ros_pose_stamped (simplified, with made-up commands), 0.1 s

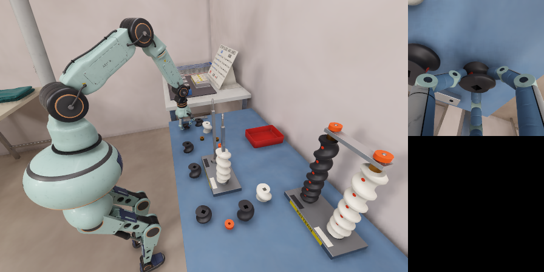R 483 174 24, 5 13 -99, -92 38 0, 36, tips 0 -25 145, 24 14 145, -21 13 146. Base. Camera 78 -774 619, 41 72 -56, 84 -53 -7
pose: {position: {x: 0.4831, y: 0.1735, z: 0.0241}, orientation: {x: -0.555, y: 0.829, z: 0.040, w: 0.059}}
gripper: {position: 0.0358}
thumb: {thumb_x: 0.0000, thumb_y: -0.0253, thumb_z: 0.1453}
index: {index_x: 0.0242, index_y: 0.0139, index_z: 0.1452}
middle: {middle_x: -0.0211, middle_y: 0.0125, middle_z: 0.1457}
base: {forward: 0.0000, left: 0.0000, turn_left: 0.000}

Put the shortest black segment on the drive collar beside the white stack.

pose: {position: {x: 0.4830, y: 0.1734, z: 0.0336}, orientation: {x: -0.553, y: 0.830, z: 0.038, w: 0.056}}
gripper: {position: 0.0205}
thumb: {thumb_x: 0.0000, thumb_y: -0.0163, thumb_z: 0.1425}
index: {index_x: 0.0135, index_y: 0.0078, index_z: 0.1414}
middle: {middle_x: -0.0084, middle_y: 0.0046, middle_z: 0.1406}
base: {forward: 0.0000, left: -0.0001, turn_left: 0.000}
